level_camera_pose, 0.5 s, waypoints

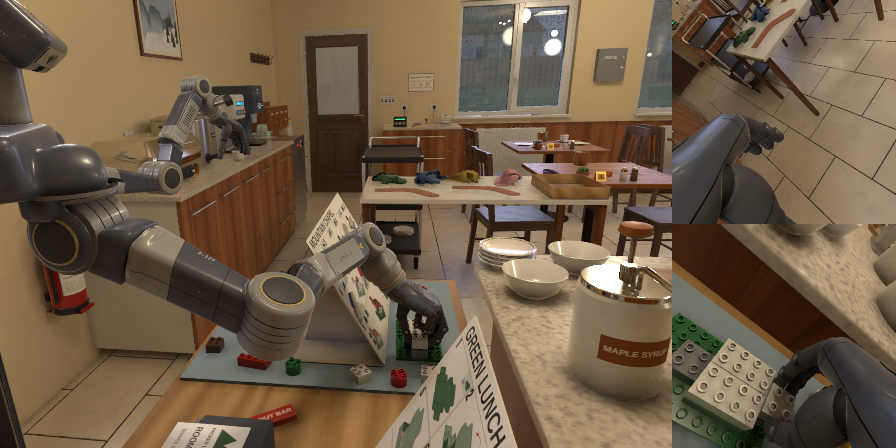R 157 493 817, 0 100 0, 99 0 -12, 26, tips 15 28 124, 23 68 125, 6 68 125, -10 43 56, -22 42 51. L -338 191 1472, 0 100 0, -55 0 -83, 96, tips 15 12 123, 21 -106 124, 4 -106 125, -13 -107 122, -28 -104 102. Base. Camera 548, -1 29 96, 100 3 0
R539623454500600500599500488026t500500500i500500500m500500500r500500500l500500500 L416548618500600500445500417096t500500500i500500500m500500500r500500500l500500500 B500500500

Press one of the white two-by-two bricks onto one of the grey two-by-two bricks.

R539627454500600500599500488011t504531489i499483495m499485494r500499500 L415548618
